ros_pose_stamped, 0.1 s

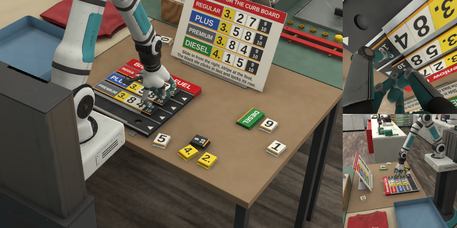R 503 5 52, 18 -2 -98, 98 -6 18, 61, tips 0 -46 145, -20 7 93, 20 28 147, -20 28 147, 13 4 121. Base. Camera -823 -895 1280, 65 42 -63, 54 -84 0
pose: {position: {x: 0.5034, y: 0.0047, z: 0.0518}, orientation: {x: 0.727, y: 0.681, z: 0.062, w: 0.068}}
gripper: {position: 0.0609}
thumb: {thumb_x: 0.0000, thumb_y: -0.0463, thumb_z: 0.1453}
index: {index_x: -0.0201, index_y: 0.0066, index_z: 0.0927}
middle: {middle_x: 0.0201, middle_y: 0.0279, middle_z: 0.1465}
ring: {ring_x: -0.0202, ring_y: 0.0282, ring_z: 0.1465}
little: {little_x: 0.0128, little_y: 0.0044, little_z: 0.1209}
base: {forward: 0.0000, left: 0.0000, turn_left: 0.000}

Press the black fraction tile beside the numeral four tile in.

pose: {position: {x: 0.5086, y: -0.0093, z: 0.0629}, orientation: {x: 0.753, y: 0.651, z: 0.068, w: 0.073}}
gripper: {position: 0.0615}
thumb: {thumb_x: 0.0000, thumb_y: -0.0465, thumb_z: 0.1453}
index: {index_x: -0.0201, index_y: 0.0063, index_z: 0.0933}
middle: {middle_x: 0.0201, middle_y: 0.0283, middle_z: 0.1464}
ring: {ring_x: -0.0198, ring_y: 0.0276, ring_z: 0.1468}
little: {little_x: 0.0145, little_y: 0.0048, little_z: 0.1190}
base: {forward: -0.0001, left: 0.0000, turn_left: 0.000}
